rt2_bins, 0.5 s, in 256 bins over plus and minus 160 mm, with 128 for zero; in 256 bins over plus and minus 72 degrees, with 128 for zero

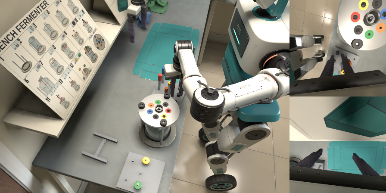R 550 -239 232, 0 0 -100, -39 -92 0, 128. L 364 81 134, 0 0 -100, 99 14 0, 30. Base. Camera 501 791 973, 1 -63 -77, -100 -2 0

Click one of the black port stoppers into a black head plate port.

0 128 128 128 128 128 128 0 128 128 104 128 127 127 196 128 128 128
